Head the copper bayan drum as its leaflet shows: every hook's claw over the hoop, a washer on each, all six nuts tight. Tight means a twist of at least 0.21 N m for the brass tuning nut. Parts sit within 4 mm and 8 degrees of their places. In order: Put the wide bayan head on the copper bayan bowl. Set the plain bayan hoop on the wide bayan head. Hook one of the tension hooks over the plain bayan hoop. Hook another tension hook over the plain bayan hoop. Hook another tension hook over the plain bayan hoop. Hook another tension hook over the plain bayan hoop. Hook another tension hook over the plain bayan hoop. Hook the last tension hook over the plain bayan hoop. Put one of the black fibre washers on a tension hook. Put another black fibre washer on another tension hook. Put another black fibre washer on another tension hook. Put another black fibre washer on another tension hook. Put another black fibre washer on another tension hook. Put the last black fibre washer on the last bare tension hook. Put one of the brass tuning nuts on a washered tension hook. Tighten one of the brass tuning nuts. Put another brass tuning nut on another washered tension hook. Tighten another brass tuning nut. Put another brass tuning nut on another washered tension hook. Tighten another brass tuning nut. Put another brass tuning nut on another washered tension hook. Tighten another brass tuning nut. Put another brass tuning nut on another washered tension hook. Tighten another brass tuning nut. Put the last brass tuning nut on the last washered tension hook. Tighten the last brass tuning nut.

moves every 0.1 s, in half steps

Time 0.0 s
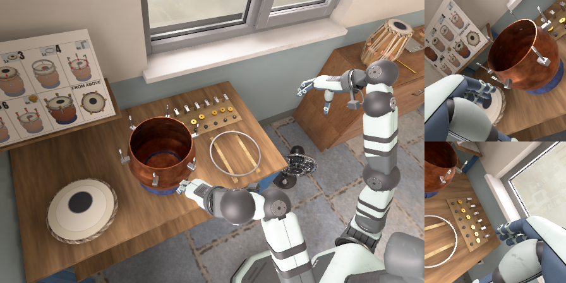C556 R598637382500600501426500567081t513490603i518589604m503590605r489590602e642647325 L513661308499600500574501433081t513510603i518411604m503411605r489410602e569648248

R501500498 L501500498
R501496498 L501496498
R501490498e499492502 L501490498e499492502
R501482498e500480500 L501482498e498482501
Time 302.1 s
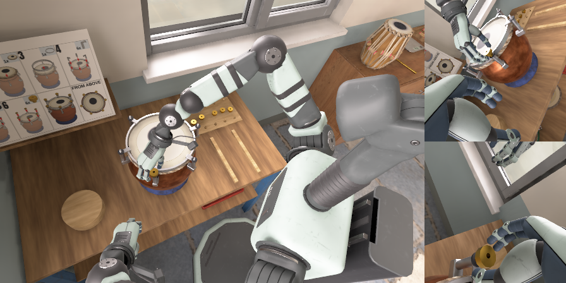C556 R478680335500600500439500420037t513515604i520564605m505564605r492534555e549597379 L474671281502600500509500400043t513488605i520433605m505433605r492466555e506625198

R504498499500462500500
R504500501500472500500
R504500501498482501500
R504500501498492501500
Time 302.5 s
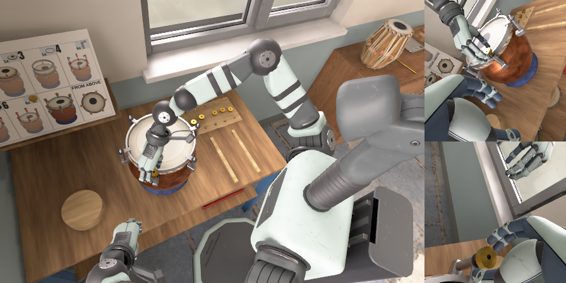C556 R478680334500600500455500410037t513515604i520564605m505564605r492534555e547599380 L474671281502600500509500400043t513488605i520433605m505433605r492466555e506625198

R502498501500498500500
hold
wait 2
Rt500501500m500499500
R502500501t500503500
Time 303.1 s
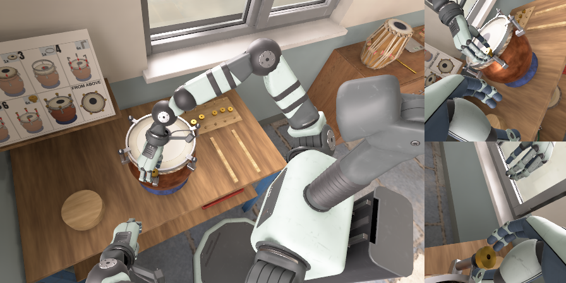C556 R478680334500600500456500410036t513515604i520564605m505563605r492534555e547599380 L474671281502600500509500400043t513488605i520433605m505433605r492466555e506625198

Rt501512498i499495500m500495499r500500499
R502500501t500502500i500498500m500498500r499500500
Rt500507499i500496500m500496500r500500499
Rt501514497i500494499m500494499r500500498
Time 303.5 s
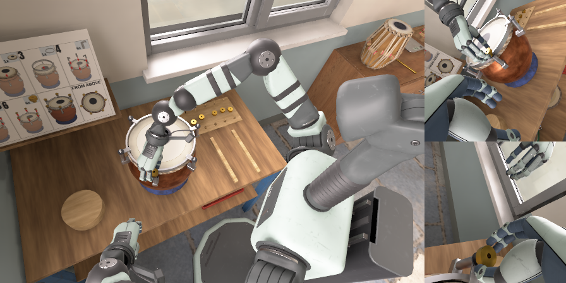C556 R478681335500600500456500410027t513520604i520560605m505560605r492534555e547600380 L474671281502600500509500400043t513488605i520433605m505433605r492466555e506625198

Rt502525492i499488497m500489496
Rt502526490i499488497m500489496r500500498
Rt502527489i498487496m499488496r500500498
Rt502527489r500500498
Rr500500498
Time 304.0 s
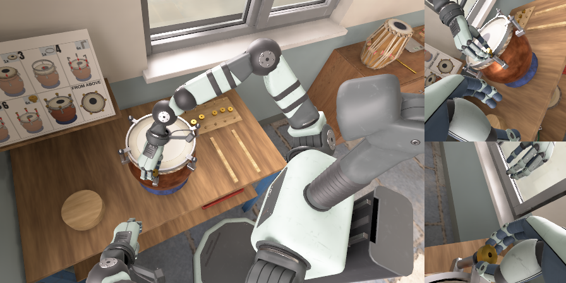C556 R478681335500600500456500410019t514524604i519556604m504555604r492534552e547600380 L474671281502600500509500400043t513488605i520433605m505433605r492466555e506625198

R499498498501510502500r500500498
R499498498501520502500r500500498
R500498500500528500500
R500498500498532501500r500501498
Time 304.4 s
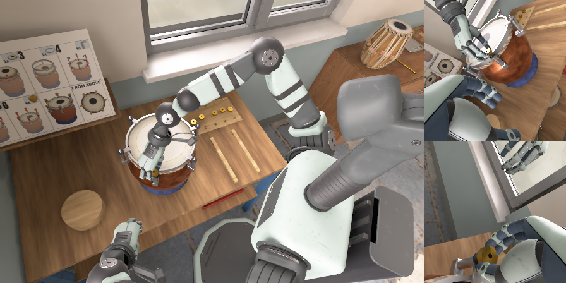C556 R478681335500600500445500417019t512524604i519555604m504555604r492534549e548598379 L474671281502600500509500400043t513488605i520433605m505433605r492466555e506625198

R498498501499532502500
R498498501501530502500
R499498502501526502500
R497498503500522500500t507528488i499490497m500488495r500501499
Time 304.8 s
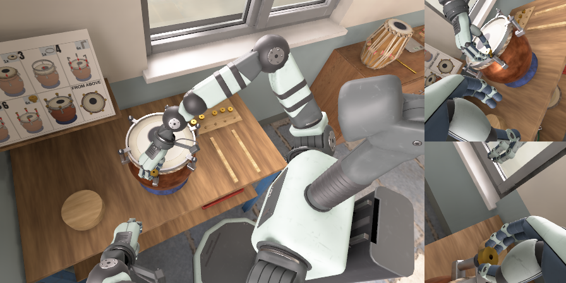C556 R478681334500600500429500430019t509524604i519554604m505556604r492535548e550596379 L474671281502600500509500400043t513488605i520433605m505433605r492466555e506625198

R497498503500520500500
R497498503501520502500
R497498503501516502500
R497498503500510500500
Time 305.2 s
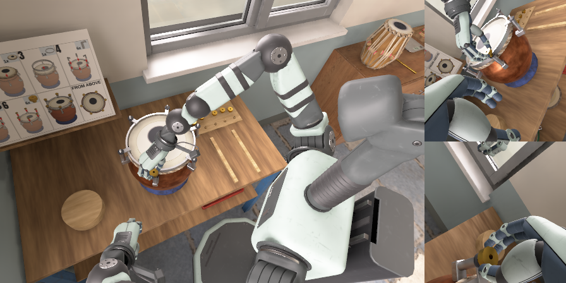C556 R478681334500600500421500439019t509524604i521554604m505556604r492536547e551594378 L474671281502600500509500400043t513488605i520433605m505433605r492466555e506625198

R497498503500508500500t510528488m500487494
R497498503501508502500
R499498502501508502500
R499498502501508502500
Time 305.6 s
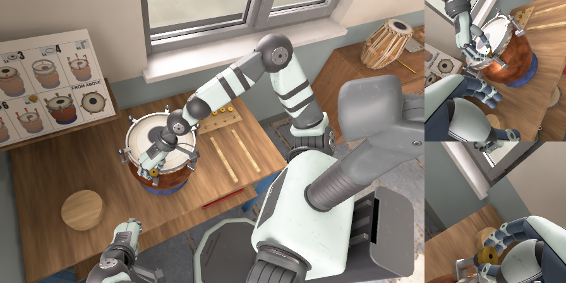C556 R478681334500600500418500443018t509524603i521554604m505556604r492536547e551594377 L474671281502600500509500400043t513488605i520433605m505433605r492466555e506625198

R499498502501508502500
R499498502500508500500t511528488
R497498503500508500500e497504505
Re499504504
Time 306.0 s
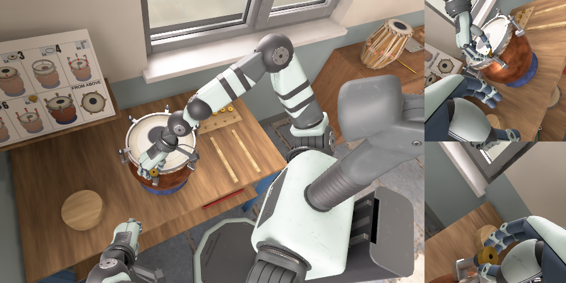C556 R478681334500600500416500446018t509524604i521554604m505556604r492536547e551594377 L474671281502600500509500400043t513488605i520433605m505433605r492466555e506625198

R499498502499506502500t512528488
R499498502501508502500
R497498503500508500500
R497498503500508500500
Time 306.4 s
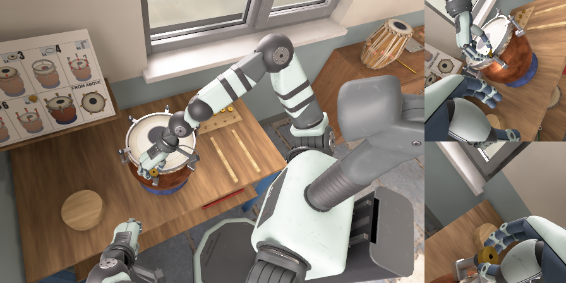C556 R478681334500600500414500449019t511524604i521554604m505556604r492536547e551594377 L474671281502600500509500400043t513488605i520433605m505433605r492466555e506625198

R497498503501510502500t512529487i496490496
hold
R497498503501508502500
R497498505500510500500
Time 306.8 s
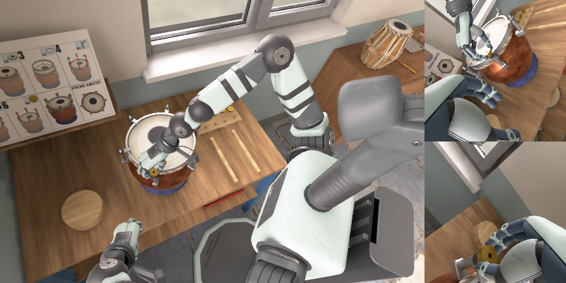C556 R478681335500600500412500453019t514523604i519556604m505554603r492536547e551593376 L474671281502600500509500400043t513488605i520433605m505433605r492466555e506625198

R501498498498508501500t508529487m499491497
R501496498501506502500
R501496498501506502500
R501498498500508500500
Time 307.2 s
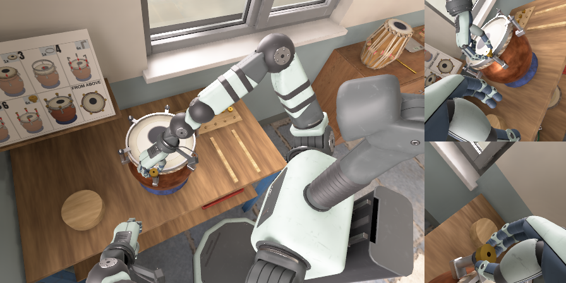C556 R478681335500600500410500456018t515524604i519556604m504553604r492536547e552593375 L474671281502600500509500400043t513488605i520433605m505433605r492466555e506625198

R501498498498508501500
R501498498500506500500
R499498498500510500500
R499498498501514502500
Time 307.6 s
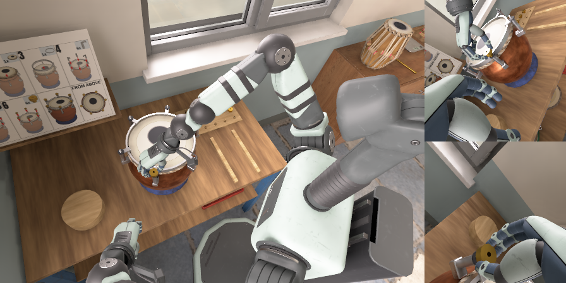C556 R478681335500600500408500461018t514524604i519556604m504553604r492536547e552592374 L474671281502600500509500400043t513488605i520433605m505433605r492466555e506625198

R501498498499514502500
R499498498498510501500t507528487i499487496
R499498498500508500500
R499498498500508500500
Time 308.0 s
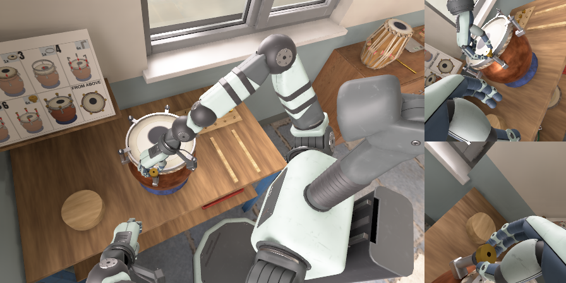C556 R478681335500600500405500468018t513524604i519556604m504553604r492536547e552592373 L474671281502600500509500400043t513488605i520433605m505433605r492466555e506625198

R499498498500508500500
R499498498501508502500
R499498498501510502500
R499498498500514500500
